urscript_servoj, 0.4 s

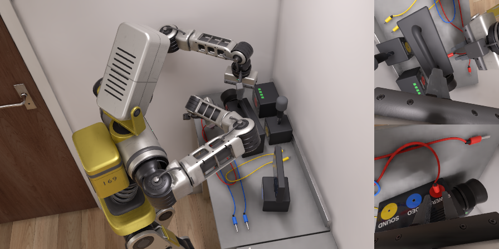R joints 96 -3 -110 100 -124 73 -53, 427 105 946, 56 12 -82, 15 96 24, 24. L joints 102 21 -92 79 -79 95 -80, 495 76 1070, -1 0 -100, -67 74 0, 0. Torso joints 441. Base. Camera -77 -821 2186, 23 60 -77, 89 -44 -8
servoj([1.6704, -0.0524, -1.9125, 1.7463, -2.1706, 1.2763, -0.9236]) # right
rq_move(198) # right
servoj([1.7811, 0.3666, -1.6064, 1.3815, -1.3790, 1.6506, -1.3890]) # left
rq_move(255) # left
set_torso([0.441])
set_base([0.000, 0.000, 0.0000])

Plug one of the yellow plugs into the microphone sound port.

servoj([1.6876, -0.0362, -1.9003, 1.7765, -2.1576, 1.2898, -0.9200]) # right
servoj([1.7978, 0.3530, -1.6145, 1.3822, -1.3853, 1.6616, -1.3333]) # left
rq_move(220) # left
set_base([0.000, 0.000, -0.0002])
